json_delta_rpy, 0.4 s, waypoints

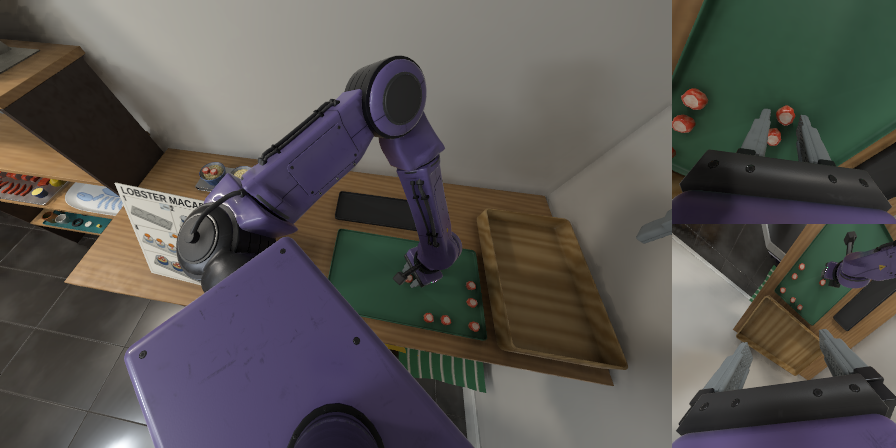R 468 -161 1278, 0 0 -100, 0 100 0, 94. L 399 48 849, 0 0 -100, 37 93 0, 38. Base. Head 49 60. Camera 94 50 1516, 33 37 -87, 75 -66 0

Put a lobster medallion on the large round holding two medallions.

{"right": {"position": {"x": -0.2, "y": 0.2, "z": 0.1}}, "left": {"position": {"x": 0.0, "y": 0.0, "z": -8.0}, "rotation": {"roll": 0.4, "pitch": -0.1, "yaw": 0.0}}, "base": {"forward": 0.0, "left": -0.1, "turn_left": 0.0}, "head": {"pan": -0.2, "tilt": 0.0}}
